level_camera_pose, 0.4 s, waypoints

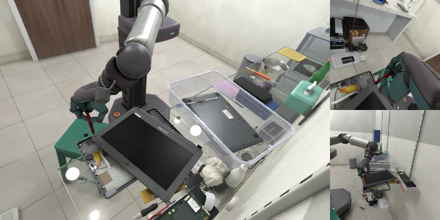R -170 407 346, -6 99 -10, -98 -4 19, 1, tips 18 35 106, 19 55 108, 7 45 63, -11 44 56, -22 42 51. Camera 503, 8 70 71, 99 -12 0
R457602337494599490402496519001t500500500i500500500m500500500r500500500l500500500

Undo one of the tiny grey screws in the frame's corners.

R457602337494599490402496519000t501506497i501495497
